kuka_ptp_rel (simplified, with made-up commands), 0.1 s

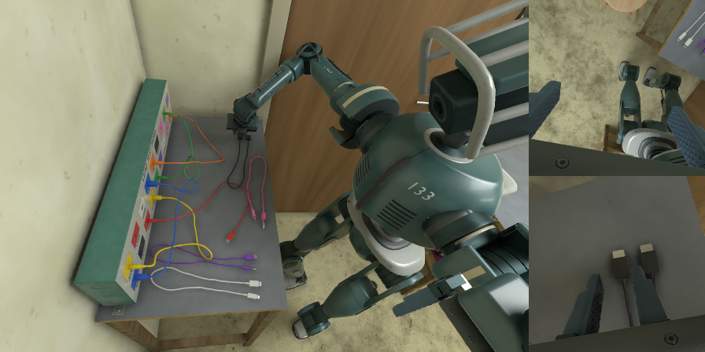R joints 81 93 -103 119 59 -91 137, 283 -526 48, -13 -47 -87, -96 29 -1, 30. L joints 158 52 -118 98 -47 112 -135, 340 279 445, 0 0 -100, 0 -100 0, 110. Torso joints 414. Base. Camera 560 215 740, -33 -56 -76, -93 34 15

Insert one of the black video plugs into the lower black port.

R: PTP_REL {A1 -0.33, A2 0.14, A3 -0.19, A4 -0.94, A5 0.41, A6 0.34, A7 -0.06}
R: GRIP(26.6)
